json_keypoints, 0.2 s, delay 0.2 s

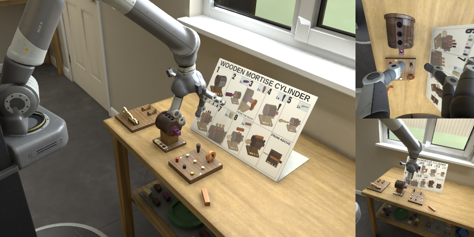R 484 -335 945, 12 -1 -99, 97 -21 12, 48, tips 0 -37 176, 30 125 157, 0 35 178, -30 125 157. Camera -365 -1014 1597, 64 56 -52, 66 -75 0
{"arm": {"points": [469.1, -333.3, 1063.8, 450.6, -327.5, 940.5, 516.8, -341.6, 948.8], "thumb": [0.0, -36.9, 176.1], "index": [30.3, 124.6, 157.1], "middle": [0.0, 34.6, 177.6], "ring": [-30.3, 124.6, 157.1]}}

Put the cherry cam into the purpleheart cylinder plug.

{"arm": {"points": [438.8, -442.5, 1021.8, 430.4, -416.1, 900.1, 496.4, -430.9, 911.7], "index": [30.3, 124.0, 157.7], "middle": [0.0, 34.3, 177.5], "ring": [-30.3, 124.0, 157.7]}}
